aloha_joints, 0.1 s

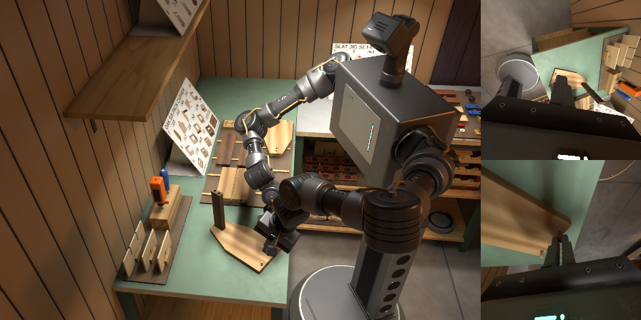R joints 56 13 -92 97 -58 -31 -104, 399 28 46, 5 37 -93, -99 13 -1, 6. L joints 116 41 -122 122 -52 1 30, 498 223 310, 20 -23 -95, 63 -72 31, 0. Torso joints 909. Base. Camera 745 920 1264, -19 -74 -65, -96 27 -3
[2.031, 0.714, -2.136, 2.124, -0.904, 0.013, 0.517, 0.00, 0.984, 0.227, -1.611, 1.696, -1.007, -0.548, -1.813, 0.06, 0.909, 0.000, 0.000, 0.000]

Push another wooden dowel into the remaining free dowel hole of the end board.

[2.031, 0.714, -2.136, 2.121, -0.904, 0.016, 0.514, 0.00, 0.979, 0.228, -1.614, 1.690, -0.999, -0.549, -1.822, 0.19, 0.909, 0.000, 0.000, 0.000]
